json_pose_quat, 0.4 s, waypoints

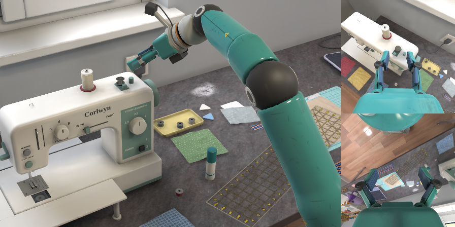R 301 38 1326, 0 0 -100, 0 100 0, 96. L 577 562 1230, 40 67 -63, 86 -52 0, 45. Camera -602 599 1853, 83 -8 -55, -9 -100 2
{"right": {"position": [0.301, 0.038, 1.326], "rotation": [0.001, 0.000, -1.000, 0.000], "gripper": 0.096}, "left": {"position": [0.577, 0.562, 1.230], "rotation": [0.213, -0.785, -0.443, -0.376], "gripper": 0.045}}

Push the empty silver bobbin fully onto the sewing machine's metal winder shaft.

{"right": {"position": [0.302, 0.038, 1.326]}, "left": {"position": [0.566, 0.545, 1.236], "rotation": [0.214, -0.787, -0.443, -0.373], "gripper": 0.096}}
